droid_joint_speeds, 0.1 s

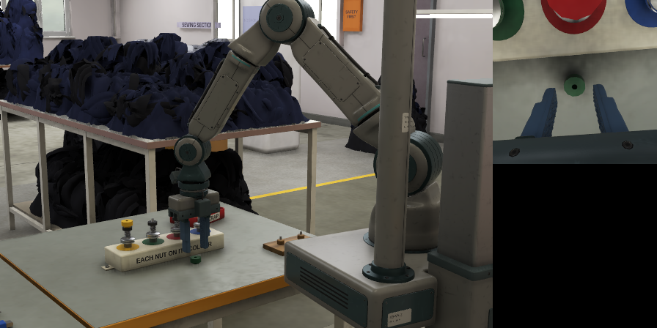R joints -33 39 9 111 -11 31 39, 421 305 864, 0 -1 -100, 18 -98 1, 38. Torso joints 545. Base. Camera -987 896 1373, 87 -45 -21, -46 -89 0

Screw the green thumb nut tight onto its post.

[-0.03, 0.01, 0.00, -0.01, 0.00, 0.01, 0.02, 0.65, -0.001, 0.000, 0.000, 0.00]
